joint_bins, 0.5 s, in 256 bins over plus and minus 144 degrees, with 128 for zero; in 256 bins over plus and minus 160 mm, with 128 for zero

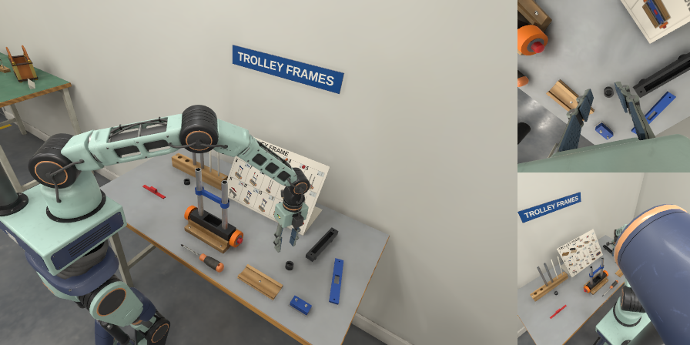R joints 53 70 11 63 -14 49 -102, 458 -459 98, -1 1 -100, 89 -46 -1, 52. Torso joints 436. Base. Camera -261 -759 974, 69 41 -60, 55 -83 6

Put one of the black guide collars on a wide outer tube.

130 133 128 120 128 130 126 96 128 128 128 128
